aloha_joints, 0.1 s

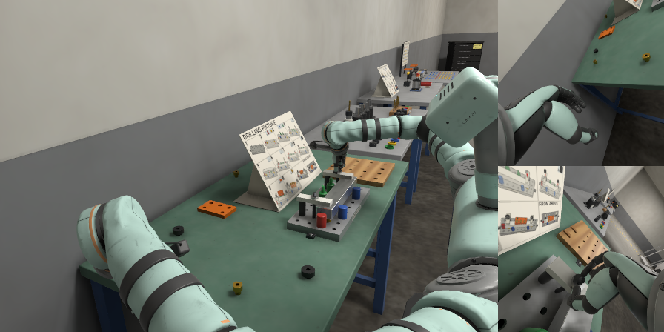R joints 87 92 -75 94 110 -123 154, 512 -519 96, 0 0 -100, -1 -100 0, 11, tips 15 24 91, 14 58 91, 5 37 54. L joints 76 90 -44 85 130 -83 10, 571 397 193, 0 0 -100, -86 50 0, 40, tips 13 -13 105, 20 -66 105, 6 -66 105. Torso joints 174. Base. Camera 149 703 589, 49 -80 -34, -86 -51 -4
[1.335, 1.573, -0.767, 1.482, 2.275, -1.456, 0.175, 0.50, 0.013, -0.013, 0.105, 0.020, -0.066, 0.105, 0.006, -0.066, 0.105, 1.525, 1.598, -1.312, 1.641, 1.919, -2.139, 2.691, 0.13, 0.015, 0.024, 0.091, 0.014, 0.058, 0.091, 0.005, 0.037, 0.054, 0.174, 0.000, 0.000, 0.000]

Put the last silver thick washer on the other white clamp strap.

[1.335, 1.574, -0.767, 1.482, 2.275, -1.456, 0.175, 0.50, 0.013, -0.012, 0.105, 0.020, -0.066, 0.105, 0.006, -0.066, 0.105, 1.528, 1.598, -1.312, 1.641, 1.922, -2.143, 2.693, 0.19, 0.014, 0.020, 0.091, 0.014, 0.062, 0.091, 0.005, 0.037, 0.055, 0.174, 0.000, 0.000, 0.000]
